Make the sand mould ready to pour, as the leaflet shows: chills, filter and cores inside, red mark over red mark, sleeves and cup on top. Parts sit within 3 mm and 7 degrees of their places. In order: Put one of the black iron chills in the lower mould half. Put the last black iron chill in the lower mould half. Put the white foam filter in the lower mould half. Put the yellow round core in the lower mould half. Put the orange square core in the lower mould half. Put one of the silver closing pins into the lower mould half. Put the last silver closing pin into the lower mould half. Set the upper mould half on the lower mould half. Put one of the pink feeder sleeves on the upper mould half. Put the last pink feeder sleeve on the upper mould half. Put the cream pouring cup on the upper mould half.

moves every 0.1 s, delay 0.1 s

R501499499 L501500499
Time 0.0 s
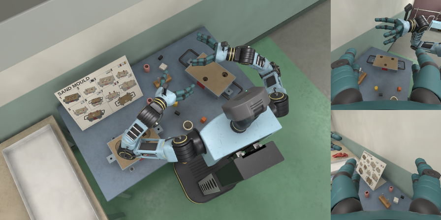C570 R540756417402507520519489598112t519434631i519566631m481566631r481434631e643809417 L518750373553529580584493447112t519566631i519434631m481434631r481566631e462804314

R501497499 L501497499
R501491499e500492500 L501491499e500492500
R501482499e500483500 L501482499e500482500
R501473499e499474500 L501472499e499473500
R502465499e498468502 L502465499e498465500
R502465499e498467502 L502464499e498464500
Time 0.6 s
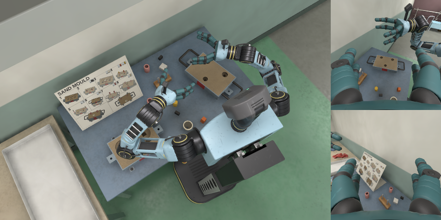C570 R540751417402507520519489598112t519434631i519566631m481566631r481434631e643805417 L517746373553529580584493447112t519566631i519434631m481434631r481566631e462800314

R501466499e499468501 L501467499e499467500
R501468499e499469500 L501469499e500470500
R501469499e500470500 L501469499e500471500
R501471499e501471499 L501471499e501472500
R501477499e504475497 L502477499e503479500
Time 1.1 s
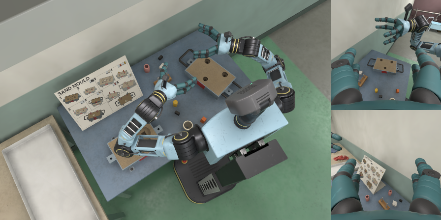C570 R540738417402507520519489598112t519434631i519566631m481566631r481434631e642792418 L517733373553529580584492447112t519566631i519434631m481434631r481566631e461787314

L502485499
hold
L501497499
hold
hold
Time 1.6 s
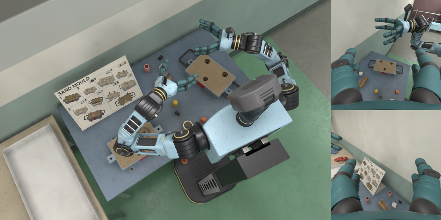C570 R540733417402507520519489598112t519434631i519566631m481566631r481434631e643786417 L518728373553529580584493447112t519566631i519434631m481434631r481566631e462781314

hold
hold
L503500499500501499500
L509500499497504493500
L520500498490511481500e505508503
L534497496481519465500e508513504
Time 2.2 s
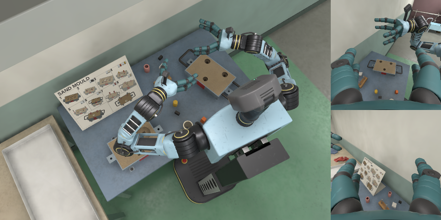C570 R540733417402507520519489598112t519434631i519566631m481566631r481434631e643786417 L518728373553529579584492446112t519566631i519434631m481434631r481566631e462781314

L543490494469528448500e511520505
L545479492456536430500e517528506
L534465496439543413500e523536506
L511455510421549399500e530542504
L479457538404555389500e537547502
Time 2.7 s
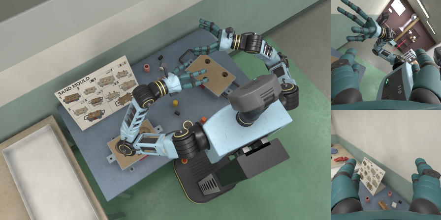C570 R540733417402507520519489597112t519434631i519566631m481566631r481434631e643786417 L534722371589503545531424443112t519566631i519434631m481434631r481566631e466789316

L451480577389562382500e543549498
L437528617379569377500e549550493
L446594646375572374500e554548488
L478664650374569374500
L525719625376561380500
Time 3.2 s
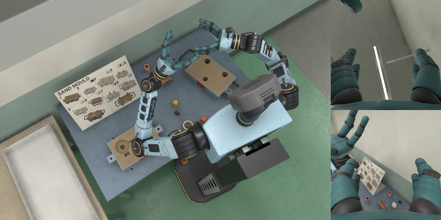C570 R540733417402507520519489597112t519434631i519566631m481566631r481434631e643786417 L517717399547423543431499573112t519566631i519434631m481434631r481566631e482806316

L572748578379551392500
L607745522386543409500
L623719472395536426500e542516474
L623678437408532442500e536511477
L610633420423528456500e531508480
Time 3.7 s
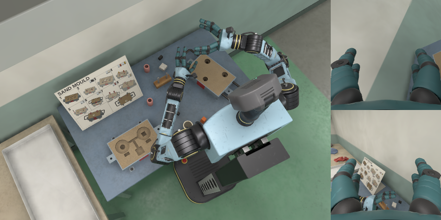C570 R540733417402507520519489598112t519434631i519566631m481566631r481434631e643786417 L538804431533503594558578477112t519566631i519434631m481434631r481566631e501818307

L591591421440524468500e523505485
L565556436457518478500
R500499499 L540530458473512487500
L519514478
hold
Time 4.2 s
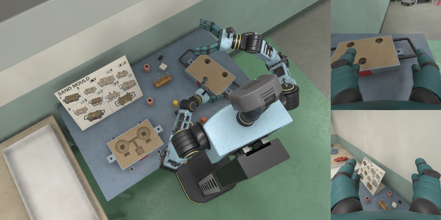C570 R540733417402507520519489598112t519434631i519566631m481566631r481434631e643786417 L572842406568542560564506423112t519566631i519434631m481434631r481566631e511820300

hold
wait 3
L500499499
L500499498
L500498498
hold
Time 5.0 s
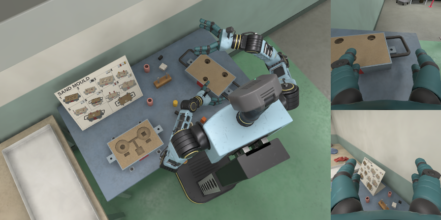C570 R540733417402507520519489598112t519434631i519566631m481566631r481434631e643786417 L574844403571544555562500421112t519566631i519434631m481434631r481566631e511820300

hold
hold
B500501501
B500505509
B501514525
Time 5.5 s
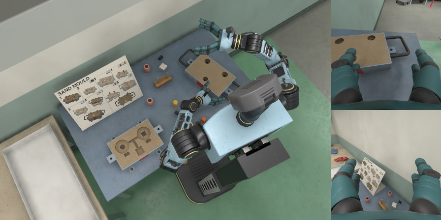C570 R540733417402507520519489598112t519434631i519566631m481566631r481434631e643786417 L574843403571544555562500421112t519566631i519434631m481434631r481566631e511820300

B501524543
B501532557
B501537566
B501540569
B501538566
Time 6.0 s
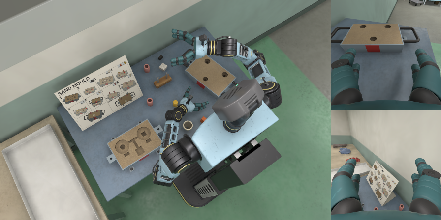C570 R509733401400508502501489599112t519434631i519566631m481566631r481434631e615786420 L545843393560544567575500434112t519566631i519434631m481434631r481566631e503820283

B501533558
B501525545
B500515527
hold
hold
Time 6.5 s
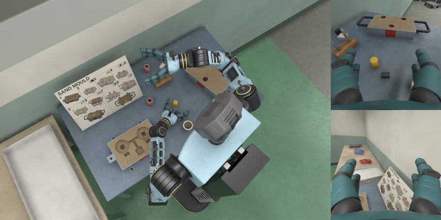C570 R484733381401508486485488598112t519434631i519566631m481566631r481434631e583786417 L521843379548543576584500446112t519566631i519434631m481434631r481566631e497820262

hold
hold
hold
hold
hold
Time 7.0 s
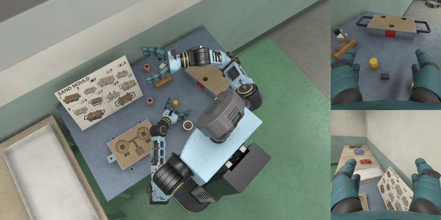C570 R486733383401507486485489598112t519434631i519566631m481566631r481434631e583786417 L522843381548544576584500446112t519566631i519434631m481434631r481566631e497820262

hold
hold
hold
hold
hold
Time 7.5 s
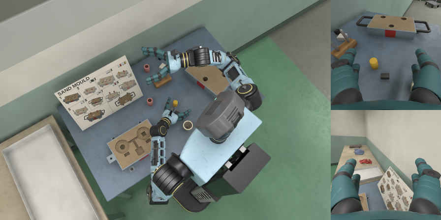C570 R486733382401507486485489598112t519434631i519566631m481566631r481434631e583786417 L522843381548544576584500446112t519566631i519434631m481434631r481566631e497820262

L499516497t500490500i500510500m500510500r500491500
L498532496t500488500i500512500m500512500r500488500
L499544497t500489500i500511500m500511500r500489500
L500543500t500489500i500511500m500511500r500489500
L501531501t500489500i500511500m500511500r500489500
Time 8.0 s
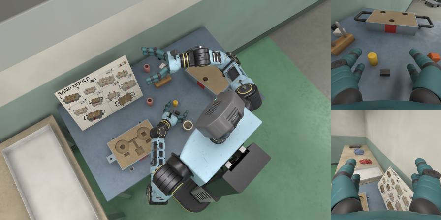C570 R486733382401507486485489598112t519434631i519566631m481566631r481434631e583786417 L522852380549544576584500446091t519553631i519446631m481446631r481554631e497820262

Lt500489500i500511500m500511500r500489500
Lt500489500i500511500m500511500r500489500
Lt500489500i500511500m500511500r500489500
Lt500489500i500511500m500511500r500489500
Lt500495500i500511500m500511500r500489500
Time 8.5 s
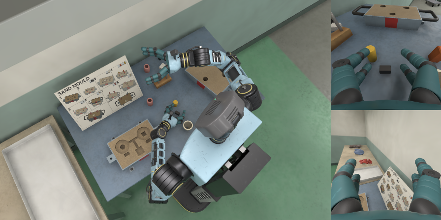C570 R486733382401507486485489598112t519434631i519566631m481566631r481434631e583786417 L522858380548544576584500446057t519535631i519462632m481462632r481538632e497820263

Lt500495500i500505500m500505500r500495500
Lt500499499
Lt500494499i500506499m500506499r500494499
L501504500t500499499i500502499m500502499r500498499
L502511502t500495499i500508498m500508498r500492498
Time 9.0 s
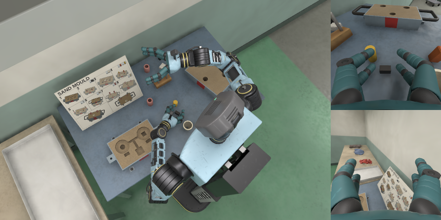C570 R486733382401507486485489598112t519434631i519566631m481566631r481434631e583786417 L522858380548544576584500446041t519528631i519471631m481471631r481529631e497820263

L503517504t500501500i500499500m500499500r500500501
L503519505i500499501m500499501r500501501
L502515504t500502501
L502509502i500499500m500499500r500501500
L501504500
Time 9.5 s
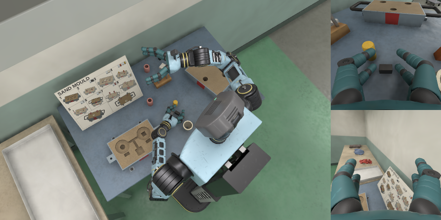C570 R486733382401507486485489598112t519434631i519566631m481566631r481434631e583786417 L523864382548544576584500446040t519528631i519472631m481472631r481528632e497821266

hold
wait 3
Lt500495500i500505500m500505500r500494500
hold
Lt500495500r500494500
Lt500495500i500505500m500505500r500494500
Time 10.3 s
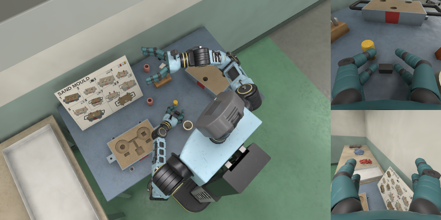C570 R486733382401507486485489598112t519434631i519566631m481566631r481434631e583786417 L523865382548544576584500446034t519525631i519475631m481475631r481525631e498821267

Lt500495500
Lt500499500i500501500m500501500r500498500
Lt500497499i500505499m500506499r500493498
Lt500494497i500510496m500512496r500487495
Lt500491497i500514495m500516495r500483494
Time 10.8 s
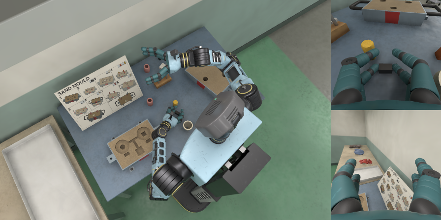C570 R486733382401507486485489598112t519434631i519566631m481566631r481434631e583786417 L523865382548544576584500446022t519519631i519481630m481478631r481521631e498821267

Lt500494498i500510496m500515495
Lt500498499i500504498m500514495r500485494
Lt500507503i500490504m500503500r500499500
Lm500504500
hold
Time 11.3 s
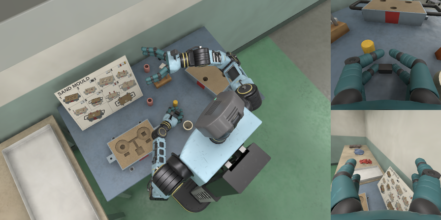C570 R486733382401507486485489598112t519434631i519566631m481566631r481434631e583786417 L523865382548544576584500446013t519516630i519487628m481478631r481521631e498821267

Lm500506500r500497500
L500495499500499500500i500499501
L499479497500496500500m500506499r500496499
L495462493500491500500r500495499
L485450484500485500500m500506498r500494498
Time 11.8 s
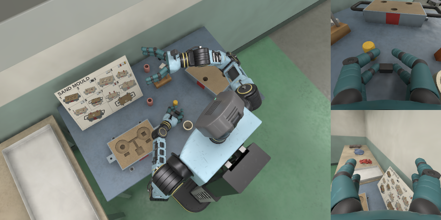C570 R486733382401507486485489598112t519434631i519566631m481566631r481434631e583786417 L522862382547544577585500448021t519519631i519481631m481479632r481522632e498821266

L472450473501480500500r500493498
L459460462501477500500m500507498
L451473454501476500500r500492498
L446485450500476500500
L444493448500475500500m500508497r500491497
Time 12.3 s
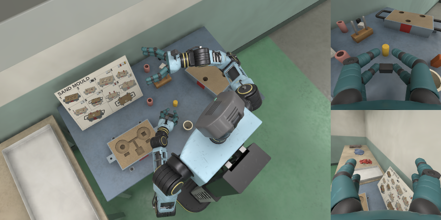C570 R486733382401507486485489598112t519434631i519566631m481566631r481434631e583786417 L510847370525544586596500472021t519519631i519481631m481479632r481522632e505817250

L443497448500475500500
L443499448501475501500r500490497
L443499448501475501500m500509497
L443500447500475501500r500490497
L443500447500475501500m500510497
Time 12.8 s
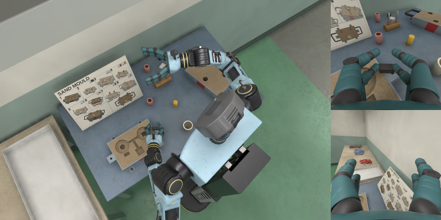C570 R486733382401507486485489598112t519434631i519566631m481566631r481434631e583786417 L487845351497544590600499504021t519519631i519481631m481479632r481521631e510807231

L443500447500475501500r500489497
L443500447500475501500
L444501447500475501500m500511497
L446503449500475501500m500511496r500488496
L450506452500477501500
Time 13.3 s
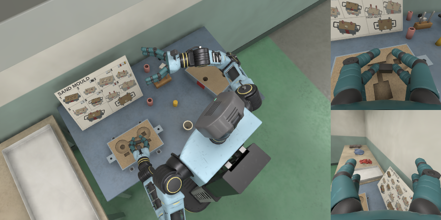C570 R485733382401507486485489598112t519434631i519566631m481566631r481434631e583786417 L465845331469544585594499534021t519519631i519481631m481479632r481521631e517797222

L459512461500480500500m500512496
L470516471499485500500r500487496
L482514482
Lm500513496
L497504496500497501500
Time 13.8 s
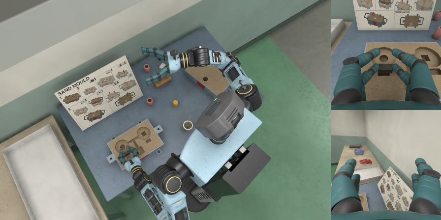C570 R485733382401507486485489598112t519434631i519566631m481566631r481434631e583786417 L451850318452544576585500553021t519519631i519481631m481479631r481521631e522796221

Lm500514496r500486496
hold
L501500499500500500500
Lm500515495r500485495
hold
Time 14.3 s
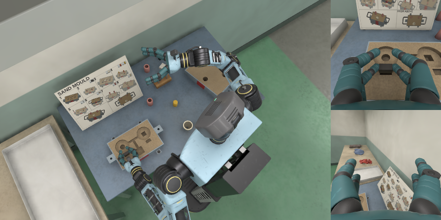C570 R486733382401507486485489598112t519434631i519566631m481566631r481434631e583786417 L451850318451544575584500555021t519519631i519481631m481479631r481520632e523796222

hold
Lm500516495r500484495
L501502500
L501504501500499500500
L501506501
L501507500m500517494r500483494
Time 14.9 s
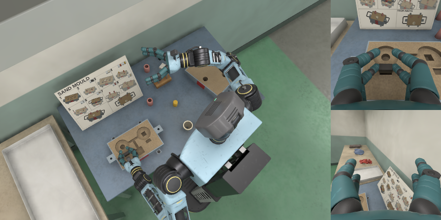C570 R486733382401507486485489598112t519434631i519566631m481566631r481434631e583786417 L451851318451544575584500555021t519519631i519481631m481479631r481520632e523797222

L501507499
L501507499
L501506499m500518494
L501504500r500482494
hold
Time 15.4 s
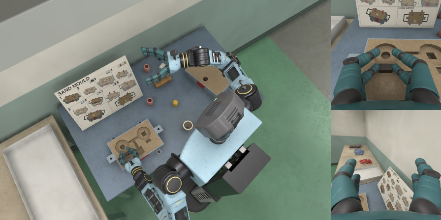C570 R485733382401507486485489598112t519434631i519566631m481566631r481434631e583786417 L451854318450544575583500555021t519519631i519481631m481480631r481520632e522797223

hold
Lm500519493r500482493
Lr500481493
hold
Lm500520493
hold
hold
Lr500480492
Lm500521492
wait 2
Lt500510500i500490500m500512494r500489494
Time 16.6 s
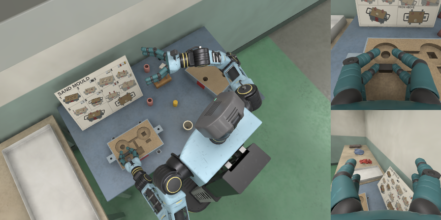C570 R485733382401507486485489598112t519434631i519566631m481566631r481434631e583786417 L451855318450544575583500555021t519519631i519481631m481480631r481520631e522798223

Lt500521500i500478500m500498497r500503497
Lt500520500m500493498r500508498
Lm500490499r500511499
Lm500487501r500513501
Lm500487502r500513502
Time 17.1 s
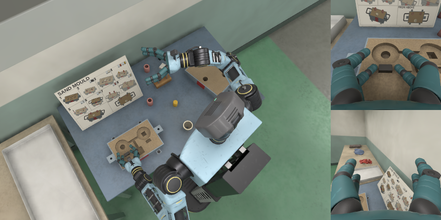C570 R486733382401507486485489598112t519434631i519566631m481566631r481434631e583786417 L451855318450544575583500555063t519540631i519461631m481472629r481529629e522798223

L501500500m500489502r500510502
Li500499500m500493501
hold
hold
hold
R498512512499502499500t500509500i500491500m500491500r500509500 L501495499
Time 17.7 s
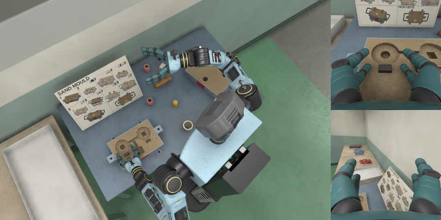C570 R486733382401507486485489598112t519434631i519566631m481566631r481434631e583786417 L451855318450544575583500555065t519541631i519459631m481459631r481540631e522798223

R495525525498505497500t500512500i500488500m500488500r500512500 L501490499
R495540539497508495500t500511500i500489500m500489500r500511500 L500485500
R497548546497510493500t500511499i500490499m500490499r500510499 L498482502499500500500
R502555548497512492500t500511500i500489500m500489500r500511500 L495481504
R505559547496513492500t500511500i500489500m500489500r500511500 L492480505498500499500
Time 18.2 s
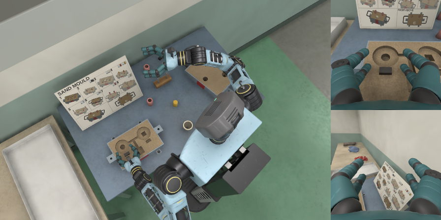C570 R484744394401512494493492599084t519451631i519551631m481551631r481449631e589790415 L450851318450545575583500555066t519541631i519459631m481459631r481540631e524797223

R507561546496513492500t500512500i500488500m500488500r500512500 L489480506498499499500
R508561545496513492500t500512500i500489500m500489500r500511500 L487480507498499498500
R509561545496513491500t500505500i500489500m500489500r500511500e531507488 L486480508498499498500
R510562544496513491500t500504500i500495500m500495500r500505500 L485480509497499498500
R510562545496513491500t500501500i500499500m500499500r500501500 L485481508
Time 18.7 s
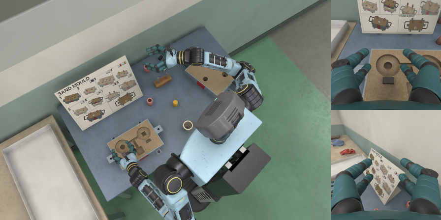C570 R486768412403523509509498600053t519466631i519535631m481535631r481465631e603795410 L446843321451548573583500556066t519541631i519459631m481459631r481540631e527801228

R510562544496513491500t500507499i500493499m500493499r500507499 L485481508497499499500
R510562544496513491500t500501500i500499500m500499500r500501500 L485481508498500499500
R510562544496513491500t500505500i500492499m500492499r500508499 L485481509498500499500
R510562544496513491500t500498500i500501500m500501500r500499500 L485481509498500498500
R510561544496513491500e501508492 L485482509497499498500
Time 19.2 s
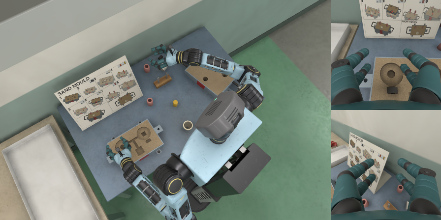C570 R489790429408533522523501597045t519470631i519531631m481531631r481469631e610798405 L440837324452551571583500556066t519541631i519459631m481459631r481540631e524807234

R511562544496513491500e498509492 L485482508497499498500
R511561544496514492500e494509493 L485482508497499499500
R511561544496514492500 L485481508497499499500
R510561543496513492500 L485481508497500499500
R510561544496513491500 L486480508498500498500
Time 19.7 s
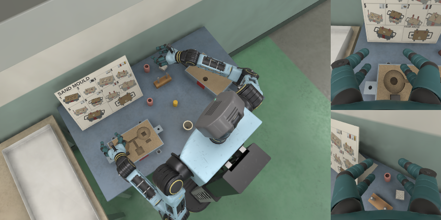C570 R493817448419546536542503591048t519468631i519532631m481532631r481468631e609801402 L434829328452555568582500557066t519541631i519459631m481459631r481540631e517812240

R509561544496513491500 L486480508498500498500
R508561545496513491500 L487480507497499498500
R508561544496513492500 L488480507497499498500
R507559542497513492500 L489480507
R505555539497512492500 L489481506498500499500
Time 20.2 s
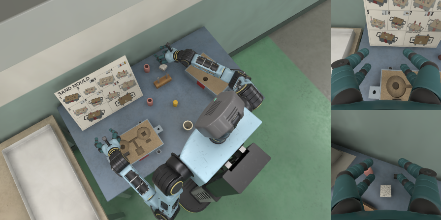C570 R496841466431556545556502583048t519468631i519532631m481532631r481468631e600805401 L428822331453559566582500557066t519541631i519459631m481459631r481540631e507816245

R502548532497510493500 L489483506498500499500
R498540525498508495500 L490485505498500499500
R497527515 L493490504
hold
hold
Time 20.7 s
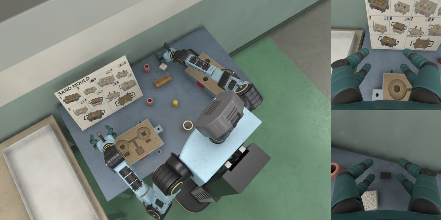C570 R497858478441563551565500576048t519468631i519532631m481532631r481468631e587805401 L424816334454561565582500558066t519541631i519459631m481459631r481540631e499817249

hold
hold
hold
hold
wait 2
R501498499
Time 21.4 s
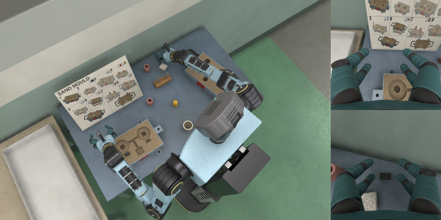C570 R496859478441563551566500576048t519468631i519532631m481532631r481468631e585805401 L424816334454561565582501558066t519541631i519459631m481459631r481540631e498817250

hold
L501499499
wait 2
R499506500
R496514502
R495519503499500499500
R495518503
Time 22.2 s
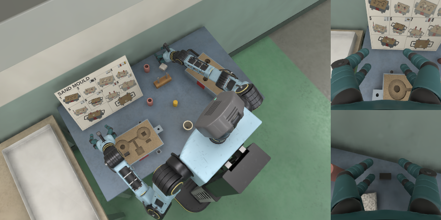C570 R496861479441563551566500576048t519468631i519532631m481532631r481468631e584805401 L424816334454561565582501558066t519541631i519459631m481459631r481540631e498817249

R497512501
R498506500500501500500
R500502499
hold
hold
